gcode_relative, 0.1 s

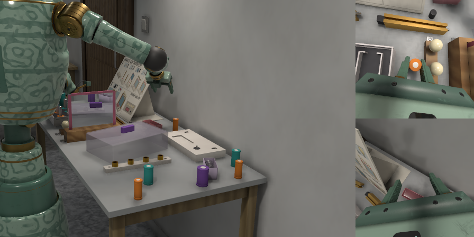R 563 -397 179, 67 0 -74, 1 -100 1, 73. L 414 -89 49, 34 -46 -82, -79 -61 1, 27. Base. Camera -1317 -1070 634, 91 29 -28, 31 -95 3

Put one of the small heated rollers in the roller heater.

T2 G91 G1 X1.7 Y3.5 Z15.9 A0.0 B0.0 C1.0 S19.6
